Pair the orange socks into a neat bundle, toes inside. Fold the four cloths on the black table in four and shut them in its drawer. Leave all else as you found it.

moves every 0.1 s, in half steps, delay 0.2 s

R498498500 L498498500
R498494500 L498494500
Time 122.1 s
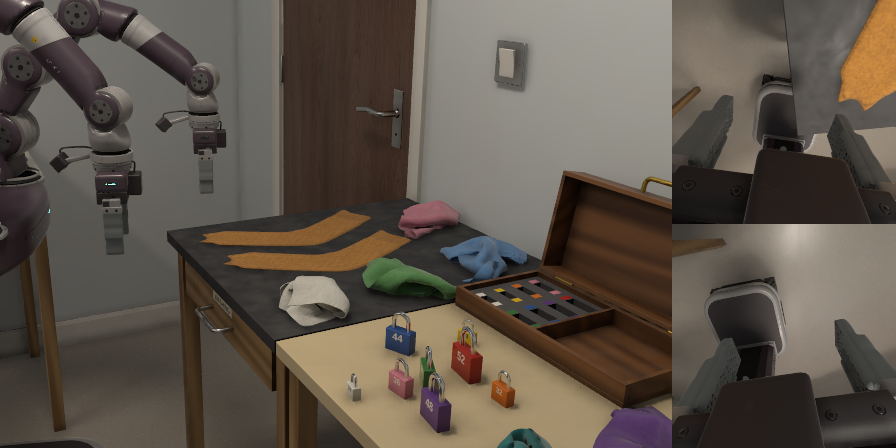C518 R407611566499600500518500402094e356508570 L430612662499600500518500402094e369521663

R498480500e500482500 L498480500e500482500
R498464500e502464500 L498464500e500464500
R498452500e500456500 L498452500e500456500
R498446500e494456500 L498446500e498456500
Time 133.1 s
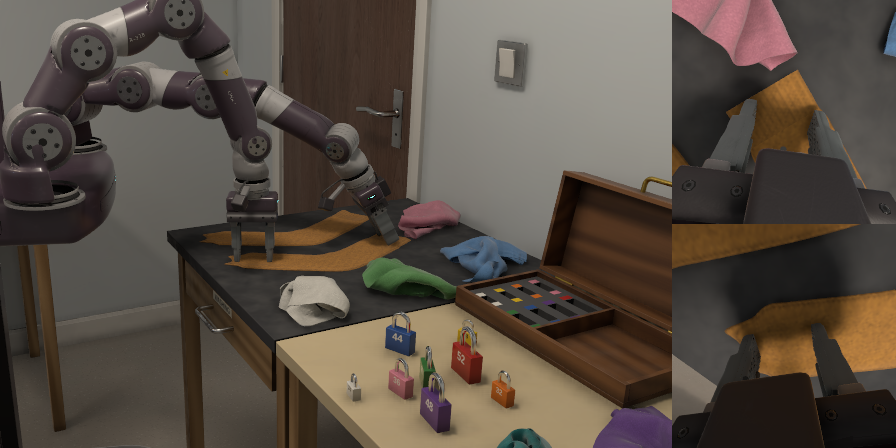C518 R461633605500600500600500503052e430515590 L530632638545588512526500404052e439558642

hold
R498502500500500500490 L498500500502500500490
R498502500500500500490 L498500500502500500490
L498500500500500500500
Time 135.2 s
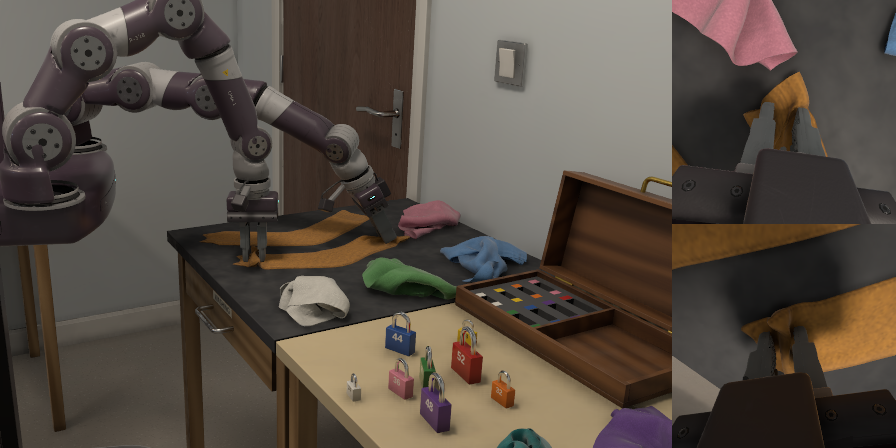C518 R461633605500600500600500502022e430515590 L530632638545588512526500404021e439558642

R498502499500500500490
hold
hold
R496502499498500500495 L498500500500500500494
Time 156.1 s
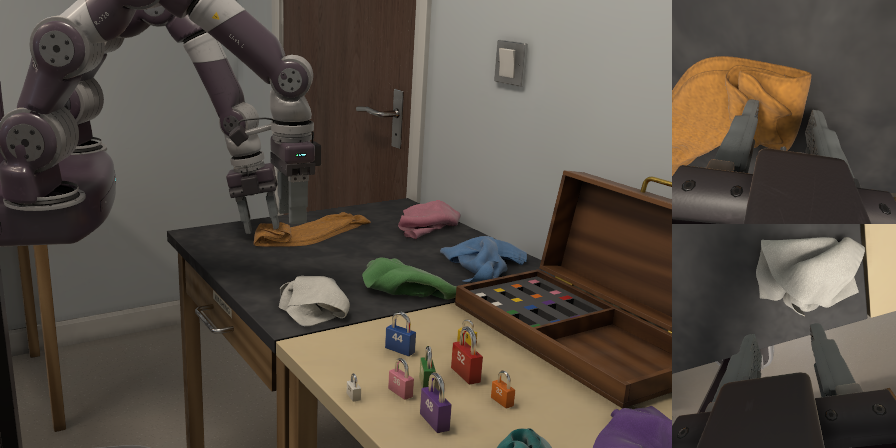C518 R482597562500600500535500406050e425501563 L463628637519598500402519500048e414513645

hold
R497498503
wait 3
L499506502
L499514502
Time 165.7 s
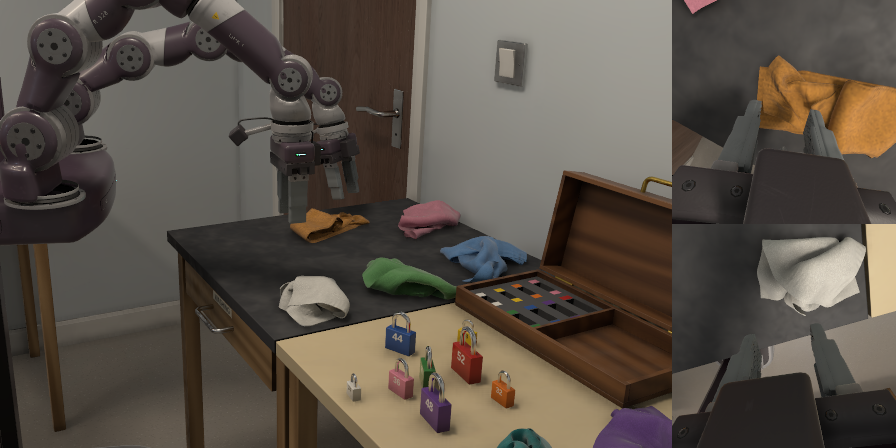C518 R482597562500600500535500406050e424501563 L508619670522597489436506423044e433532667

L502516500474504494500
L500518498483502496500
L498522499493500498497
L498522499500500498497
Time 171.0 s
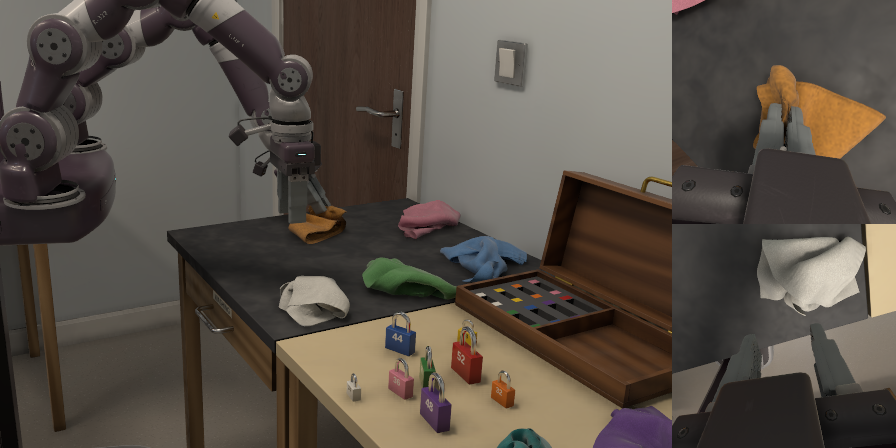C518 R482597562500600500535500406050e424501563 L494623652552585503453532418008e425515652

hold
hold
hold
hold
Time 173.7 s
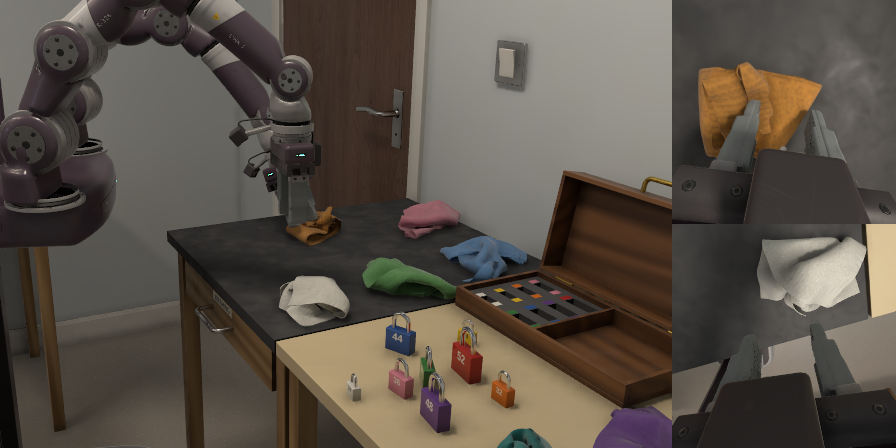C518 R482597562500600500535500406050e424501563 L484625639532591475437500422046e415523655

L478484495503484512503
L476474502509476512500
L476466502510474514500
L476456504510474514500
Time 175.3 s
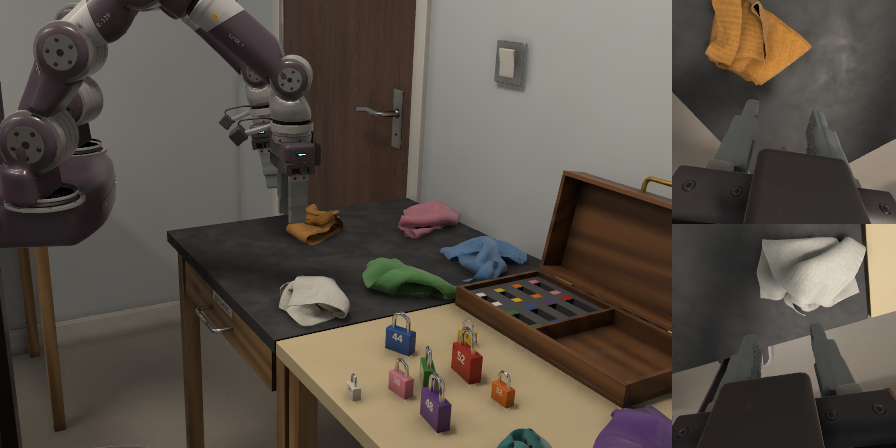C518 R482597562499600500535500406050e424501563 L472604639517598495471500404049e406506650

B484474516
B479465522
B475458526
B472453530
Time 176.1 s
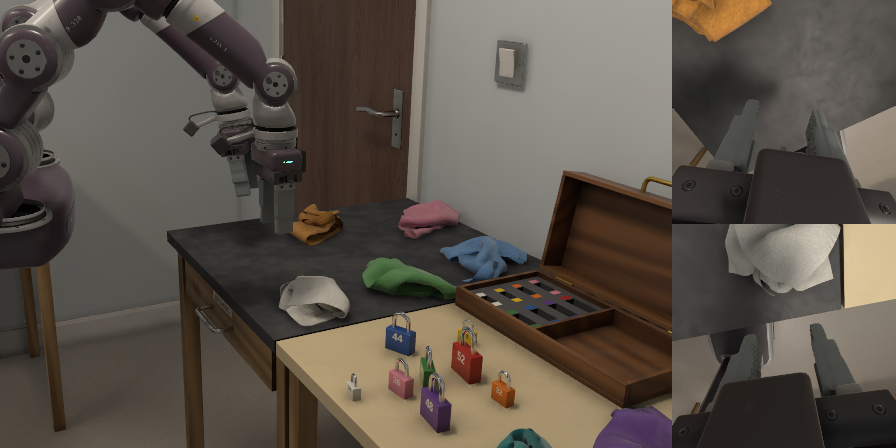C518 R476597546499600500547500412050e419501542 L456604622517598497484500401049e391506626

B468446533
B470450531
B474456528
B477462524
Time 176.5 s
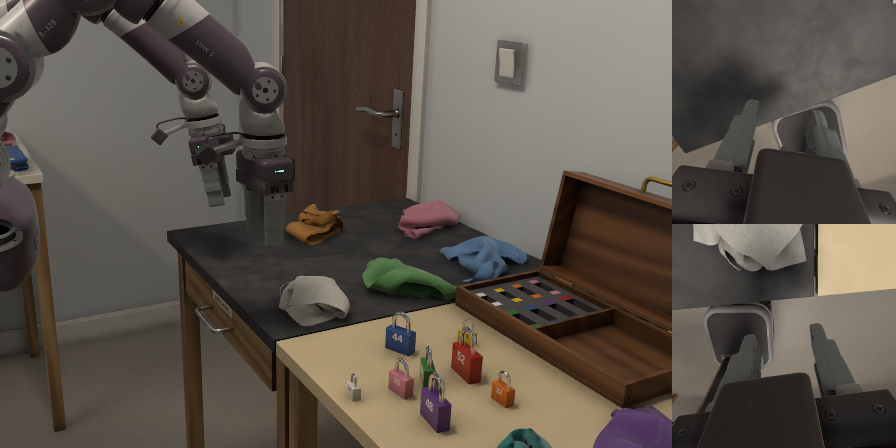C518 R473597532499600500556501417050e417501522 L445604604517598499494500400049e380507603

B482470519
B487479514
B493489508
hold
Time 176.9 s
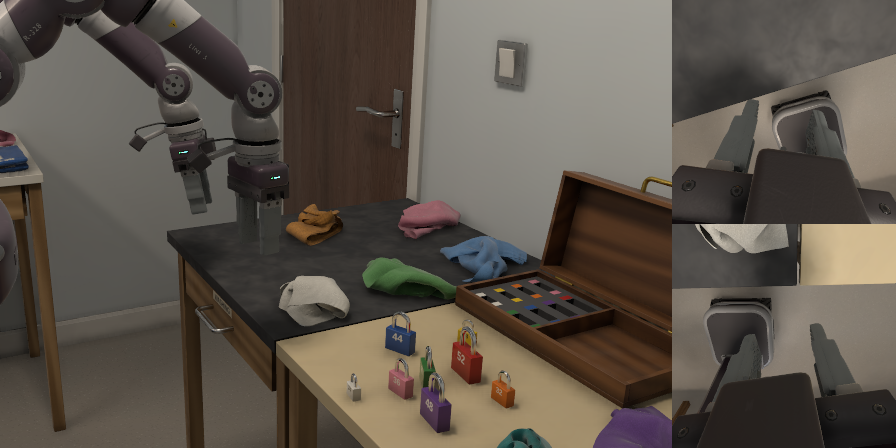C518 R472597523499600500562501421050e417501507 L439604593517598501502500400049e373507584

hold
hold
hold
hold
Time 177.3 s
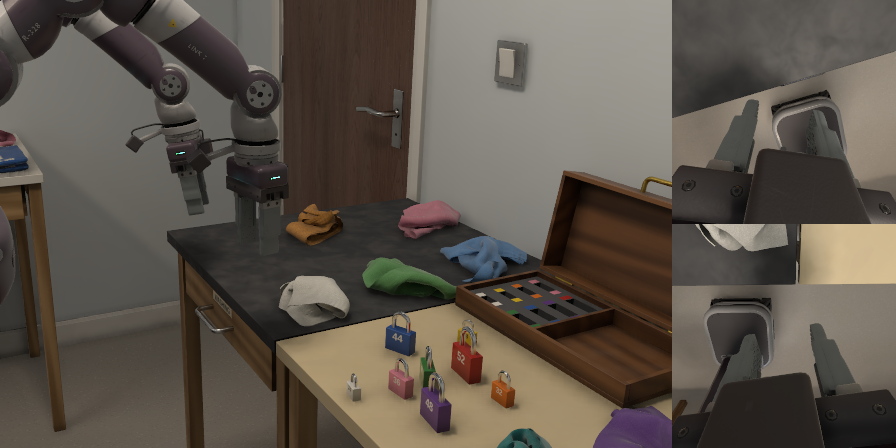C518 R472597524499600500562500422050e416501506 L438604594517598500502500400049e372507584

hold
hold
hold
L480504497506512500500
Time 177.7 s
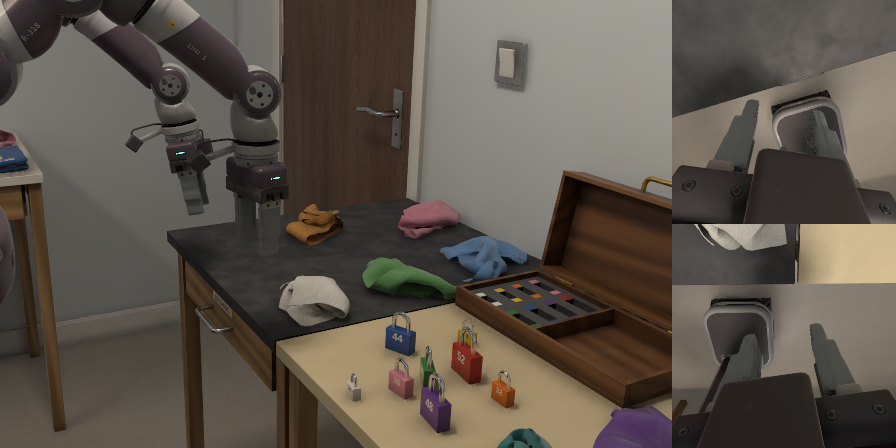C518 R472597523499600500562500421050e416501506 L438604593517598501502500400049e372507583

L465508490512524501497
L461512487516528501500
L463516490516528501500
L469518490514528503500
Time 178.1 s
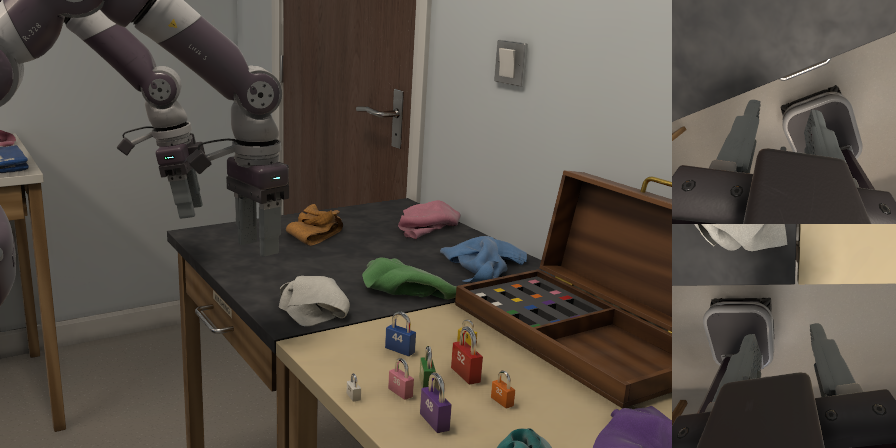C518 R472597523499600500562500421050e416501506 L434605592517598504490506401046e370505582

L473522490514528503497
L477524488514526501500
L479526489514526501500
L481528489514528501500
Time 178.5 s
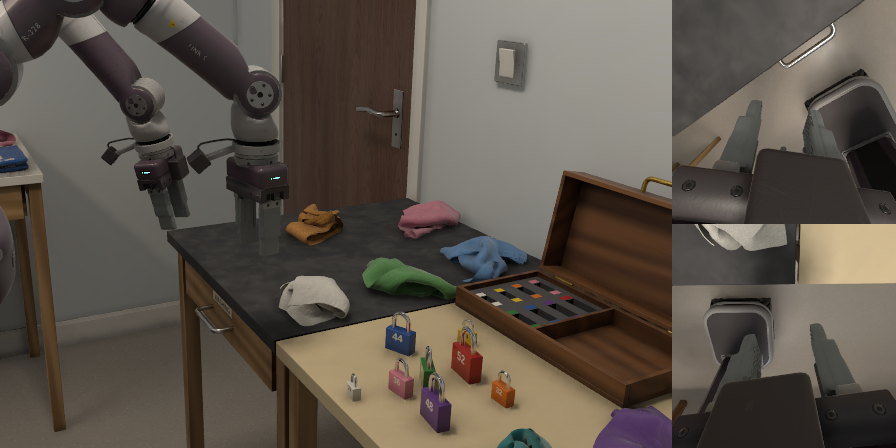C518 R472597523499600500562500421050e417501506 L427610590518598512470517406043e367505579

L487528489514528501496
L489530489516528501500
L491532489516526501500
L495532490514526501500
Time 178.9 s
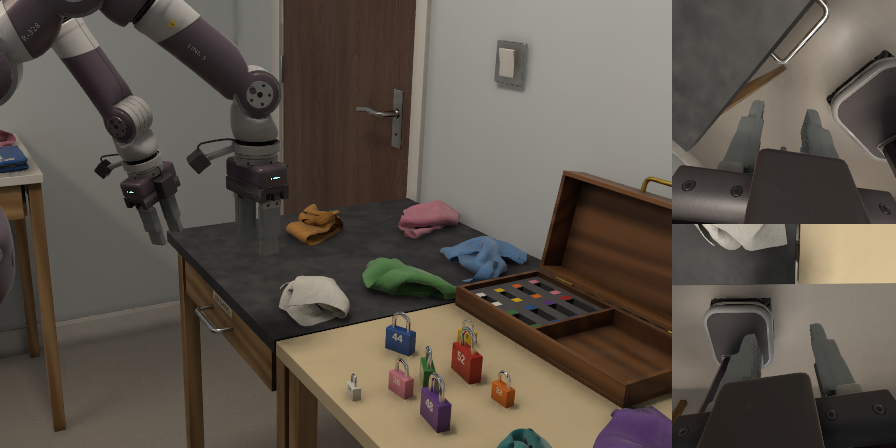C518 R472597523499600500562500421050e416501506 L424618587521596520448528419039e368508576

L501534490514526501497
L505538490514524493500
L511542487515522485500
L515550483513522481500
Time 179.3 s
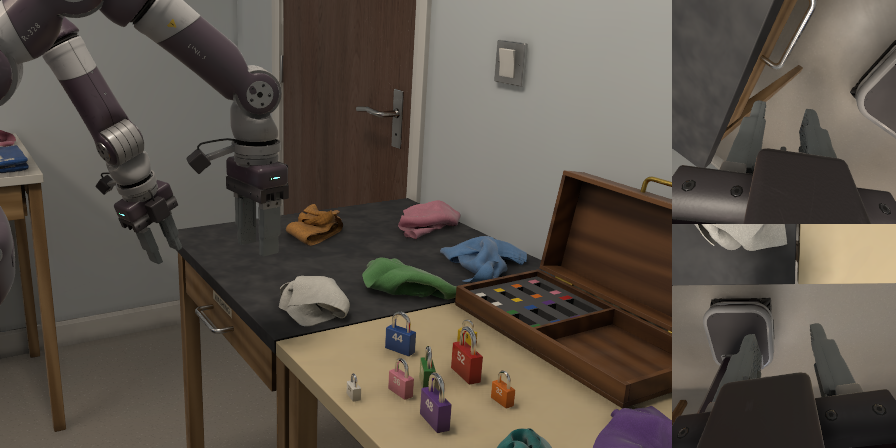C518 R472597523499600500562500421050e416501506 L424625585524594525435535432036e369513573

L519554483513520479500
Re502500500 L523556485513520479500e489576487
Re502498500 L527554488513520481497e501572490
Re502498498 L527550490513520481500e507566490
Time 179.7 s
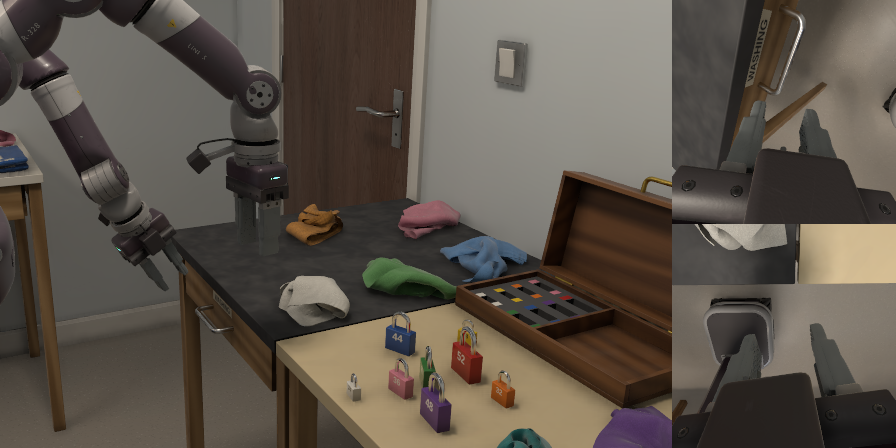C518 R472597523500600500562500421050e417501506 L429638581543585530431552450036e366531570

Re502500500 L524544494513520481500e514556493
L520536499507512486500e524538496
Re500500500 L520530505e528530500
L521526511e530522504
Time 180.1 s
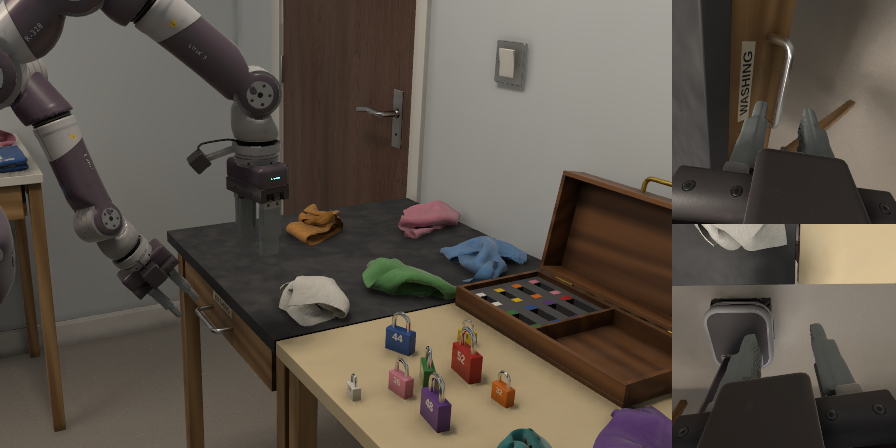C518 R472597523499600500562500421050e417501506 L434648580555577531432563463033e368540568

L519520513e530518506
L509512511500500500500e518510505
Le504502502
hold
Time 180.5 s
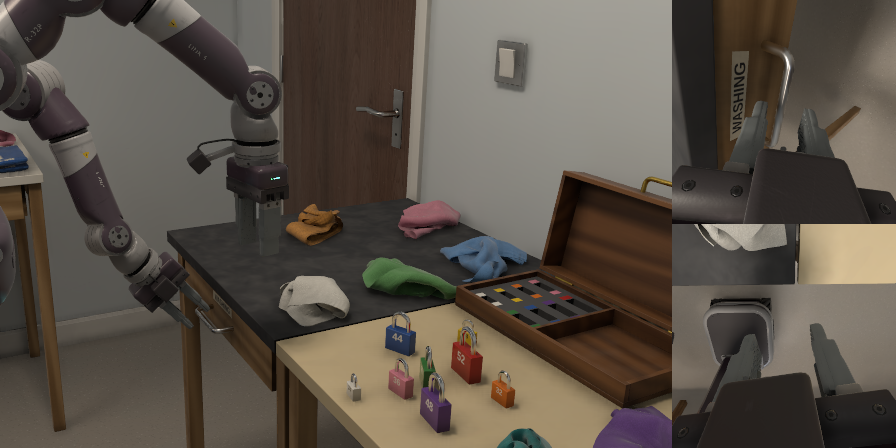C518 R472597523499600500562500421050e417501506 L438653582557577530432564464033e375546568

hold
L510510507
L517522511e526520506
L515522509
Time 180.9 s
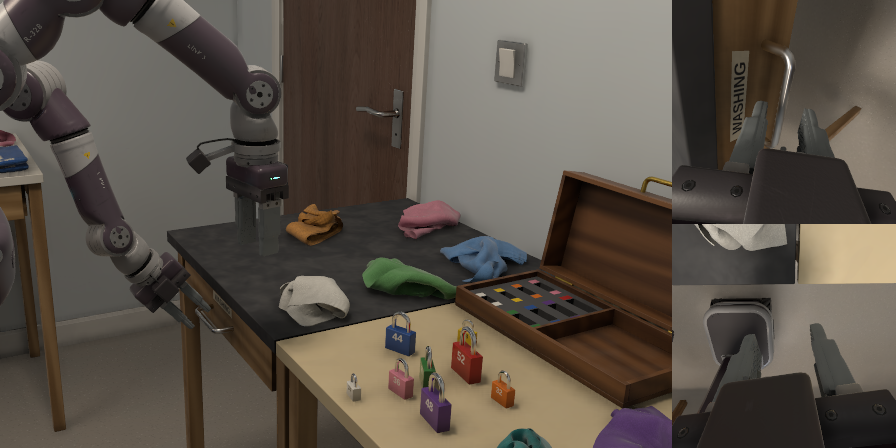C518 R472597523500600500562500421050e416501506 L438654582557577530432564464033e375546569

L508514506
L502504502
hold
L498498500500500500468
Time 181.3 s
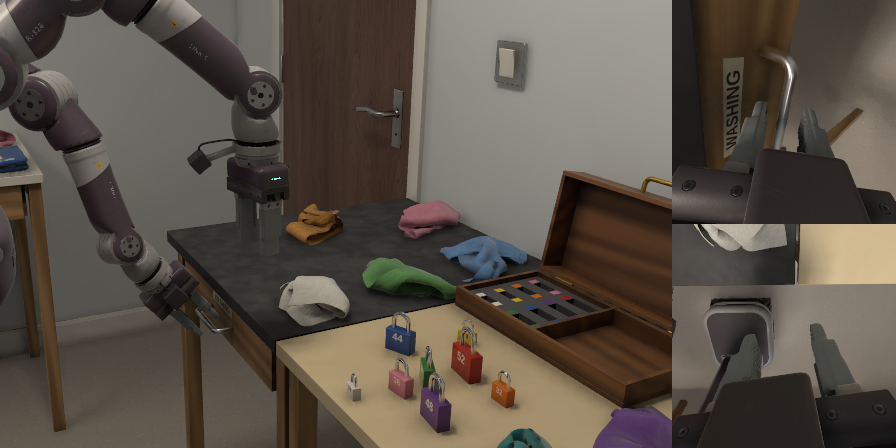C518 R472597523499600500562500421050e417501506 L442658584556577530432564464033e379550570

hold
hold
hold
hold
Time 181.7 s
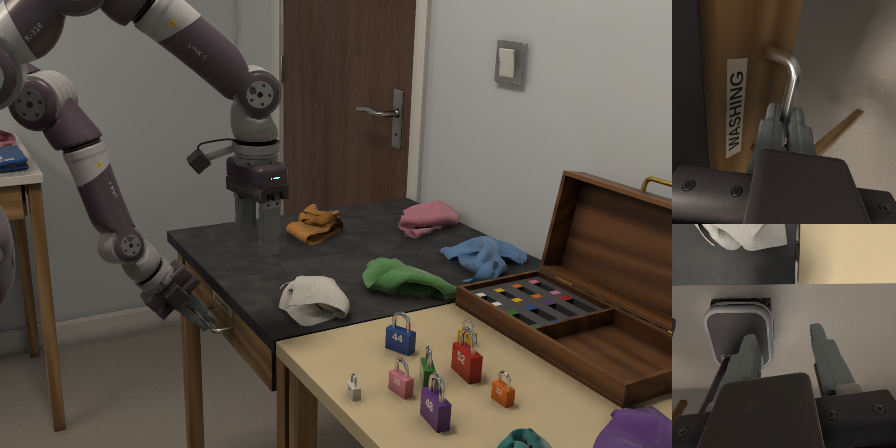C518 R472597523499600500562500421050e417501506 L442658584557577530433564463010e379550570

hold
L492502497
L488502495
L481502491
L471502486
L457502479498502506500
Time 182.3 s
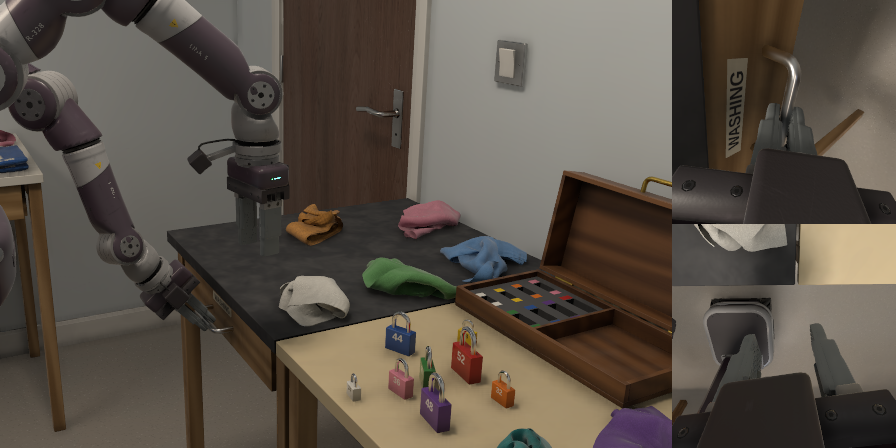C518 R472597523499600500562500421050e417501506 L441658584557576531433565463010e379550569

L446504472493502512500
Re502502500 L436504468493502516500e495474486
Re502502498 L430504463493502518500e497472482
Re502502498 L432506464491502519500e495474486
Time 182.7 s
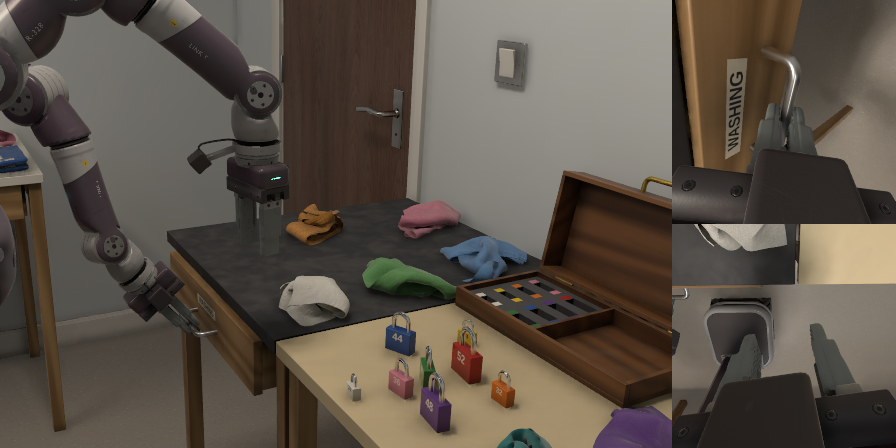C518 R472597523499600500562500421050e417501506 L433658579554579528431561462010e376548568

L434506466488502523500
L436506468488502525500
L434508468488502525500
L434508466488502525500
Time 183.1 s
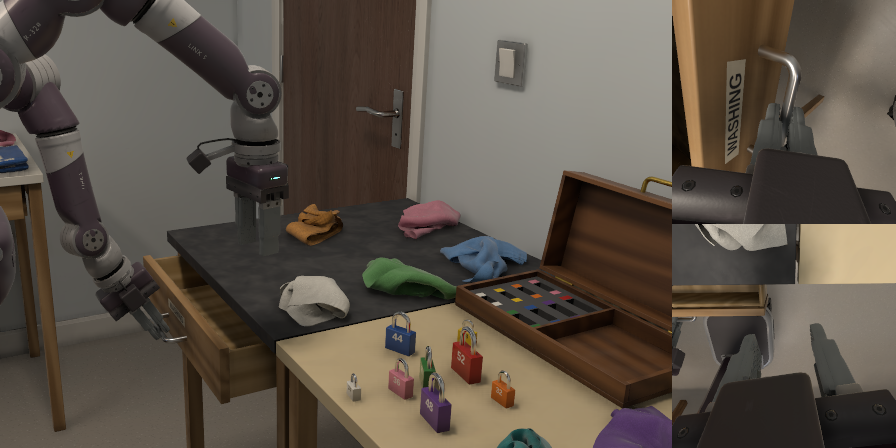C518 R472597523499600500562500421050e417501506 L421658573543587523424549458010e374542564

L438508470488502525500
L459508481491502517500
hold
L488506497
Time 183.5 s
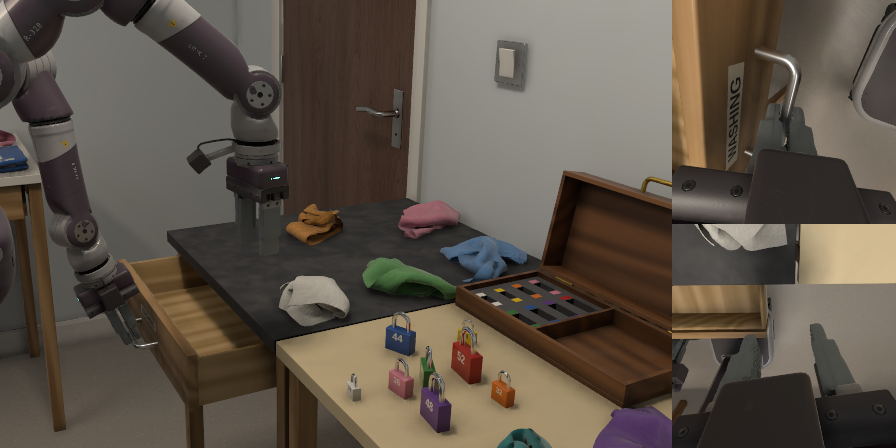C518 R472597523499600500562500421050e417501506 L409658566529594515417533454010e374536562

L488506497500502504500
hold
hold
L477506490497502508500
L463504484495502514500
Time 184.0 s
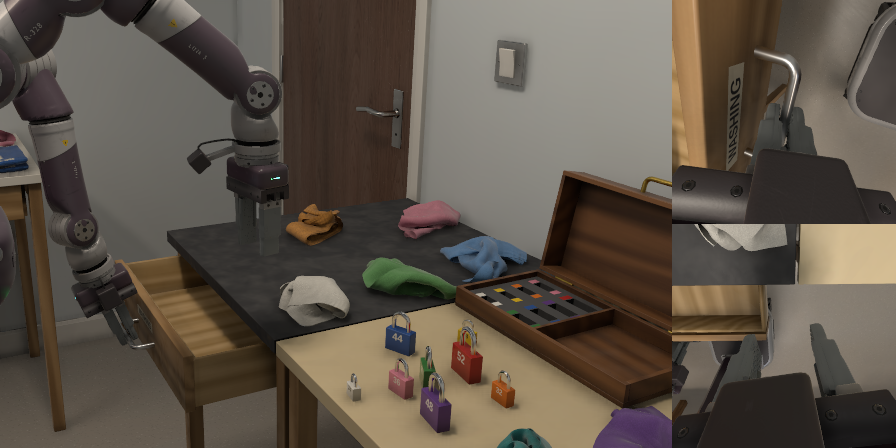C518 R472597523499600500562500421050e417501506 L409658566529595515417532454010e374536562

L459504481493502516500
L459502481493504514500
L459502481493504514500
L457502481493502514500
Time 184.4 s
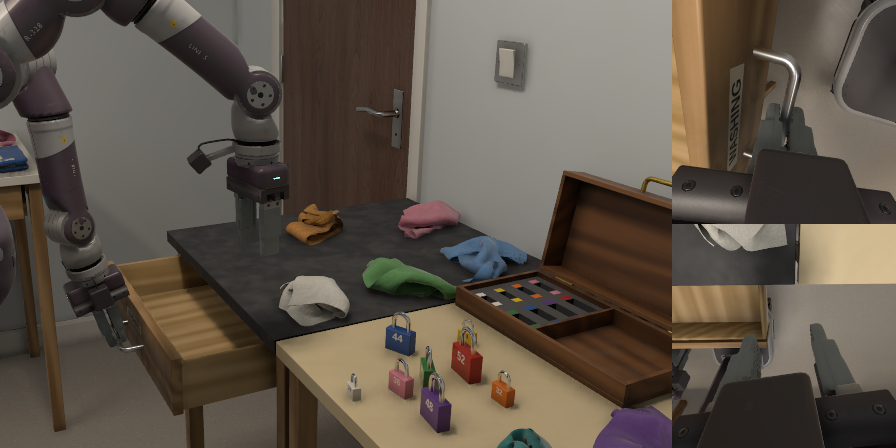C518 R472597523499600500562500421050e417501506 L403657563521597511415524453010e374534561

L457502481495502514500
L459502481495504514500
L457502481495504514500
L459504481495504512500
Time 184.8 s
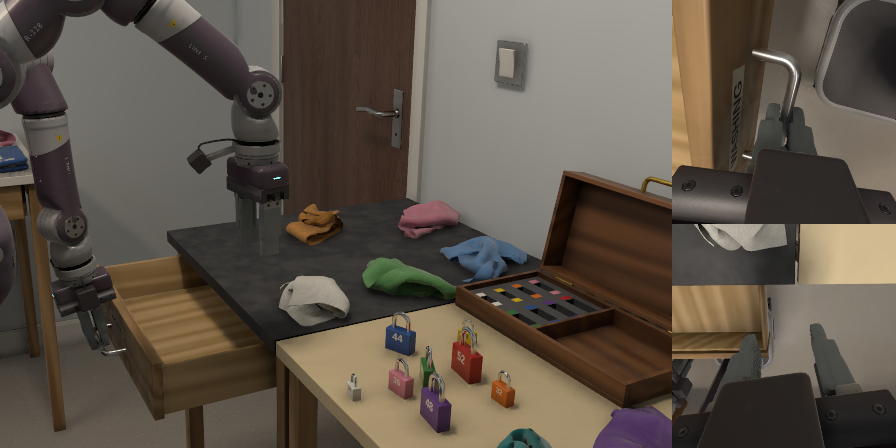C518 R472597523499600500562500421050e417501506 L397657560515599508414517452010e374532560

L459504481493504514500
L459504481493504514500
L471504488
hold
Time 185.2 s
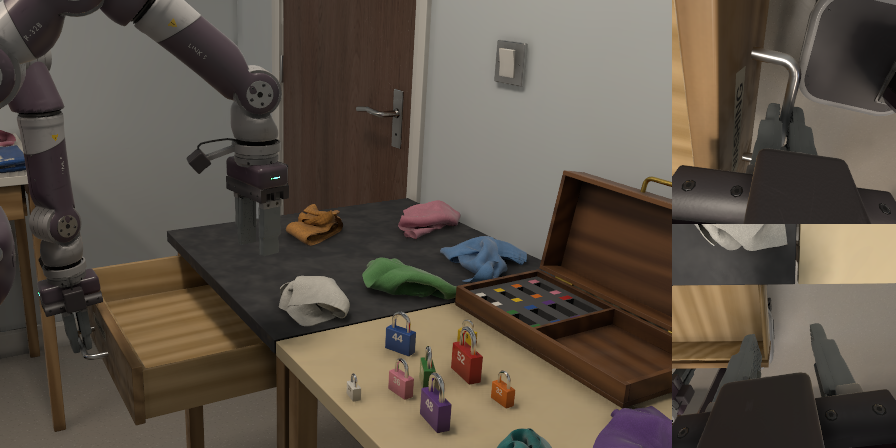C518 R472597523499600500562500421050e417501506 L390657556508600503413508452010e374531558

hold
L492502499500502504520
L494500502
L498498502
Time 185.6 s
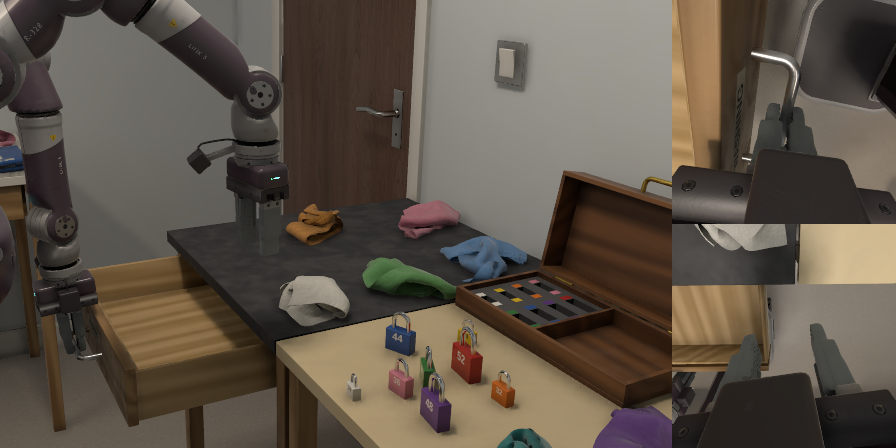C518 R472597523499600500562500421050e417501506 L389657555506600502413506452010e374531558

hold
L500500502500502500500
hold
hold
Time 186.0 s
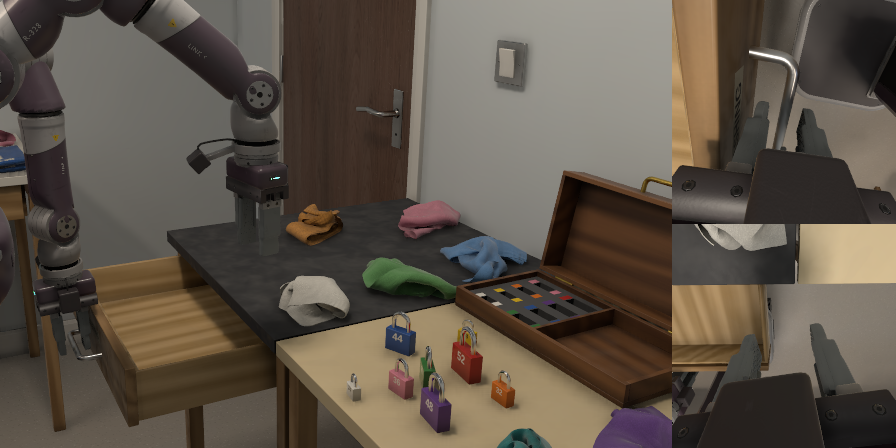C518 R472597523499600500562500421050e417501506 L388657555505600502412505453030e375531558

hold
R498498500500492500500 L498468500
R498500500500484500500 L498440502
R496500502500482498500 L500432502
R496502502500482498500 L502434502
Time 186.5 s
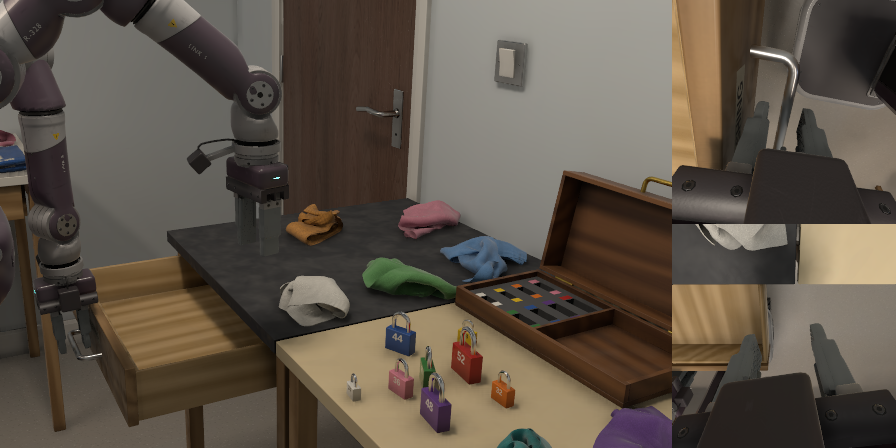C518 R472597523499600500565501424050e417501506 L388653555505600502412505453030e375524558

R498502502500482500500 L502438504
R500504502500482500500 L504442506500498500503
R500506502498476498500 L505442512494492498500
R498506502498470498497 L507444518488488495500
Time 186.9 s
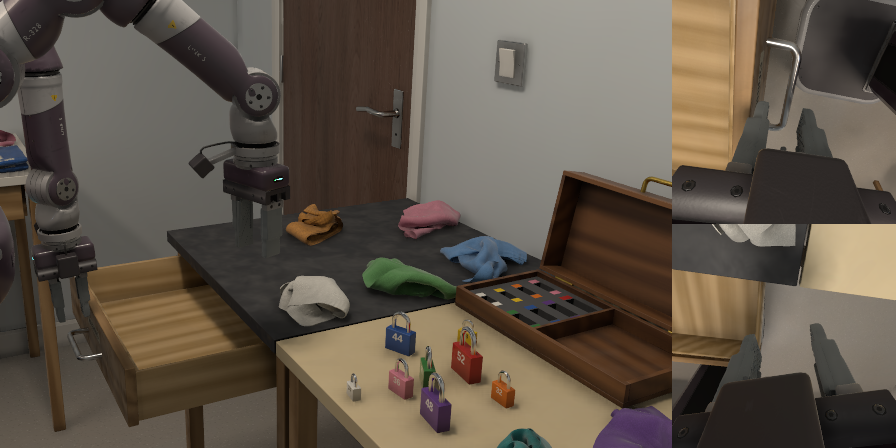C518 R472597523500600500574500433050e417501507 L389640556505600502412505453030e375514558

R498508506500468500500 L508444533484484493500
R500512506500470500500 L511444545484482493505
R500514506500470500500 L513448553484484493500
R502514506500468500500 L514452559484484493500e460468560
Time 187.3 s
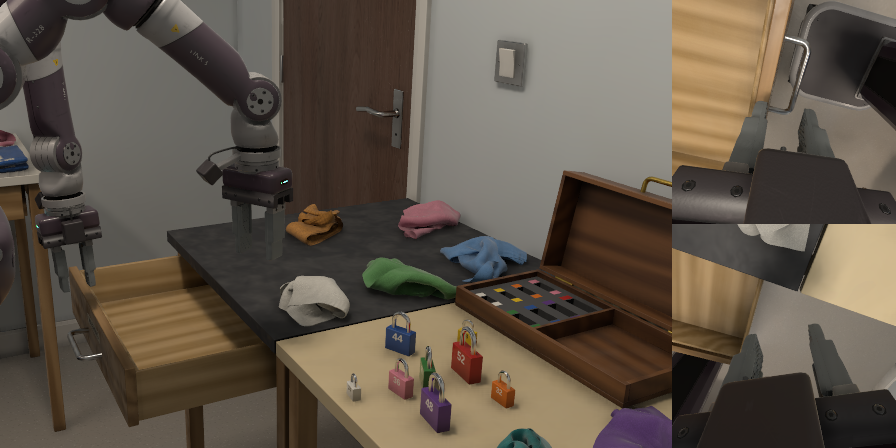C518 R472600524500600500588500452047e418503507 L392626561509599493417504444038e369500570

R500514506500468498500 L512454559485482491500e455474551
R498512504500470498497 L511458555487482491504e455480541
R500512502500470500500e502502502 L513460553487484487500e450490533
R502512502500472500500e510508505 L513462549485484481500e471498516
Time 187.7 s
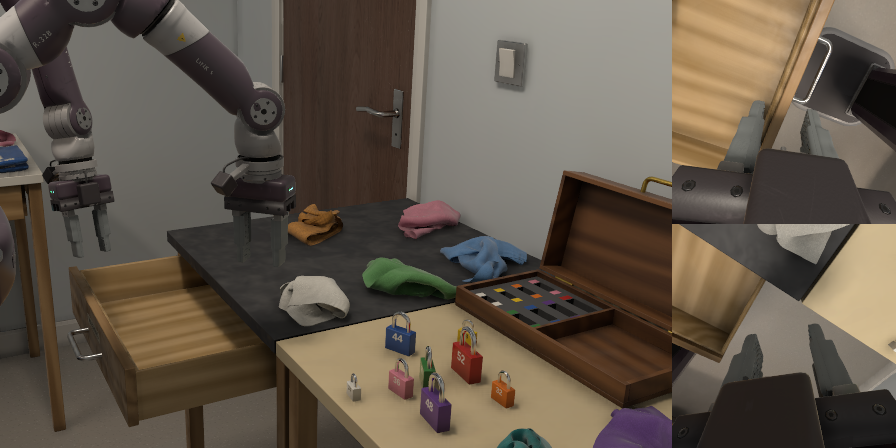C518 R473603525500600500597500474047e420504508 L395616573517597483425501433042e359494581

R502512504498474500500 L513464547485484479500
R502512504498472498500 L515464549487484479503
R500512502500472498500 L513466549487484477500
R500510502500474500500 L511466545487486477500
